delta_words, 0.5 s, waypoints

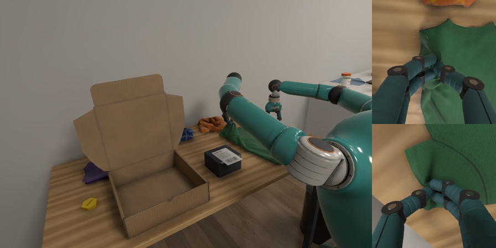R 467 544 1161, -1 100 0, -100 -1 5, 0, tips 0 -8 145, 12 2 146, -12 4 146. L 201 460 1068, -7 99 12, 89 0 46, 0, tips 0 7 146, 12 -5 148, -12 -3 146. Base. Camera 1362, -3 39 92, 100 9 0

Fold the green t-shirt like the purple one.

R down 1t500527483i500479488m500479488 L right 46 down 18 away 20 cw 12 tipleft 4t500470481i500525486m500521488 B500500500
